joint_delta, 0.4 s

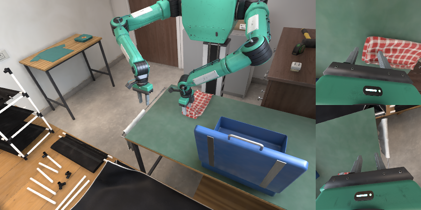R joints 85 32 -105 88 -101 68 -119, 661 -163 912, 14 1 -99, -4 -100 -1, 39. L joints 83 16 -121 93 85 -59 -10, 506 37 800, -7 1 -100, -100 0 7, 60. Torso joints 708. Base. Camera 1303 417 1610, -61 -46 -65, -52 85 -11

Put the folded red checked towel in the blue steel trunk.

L499514485506499513493500 B500500500
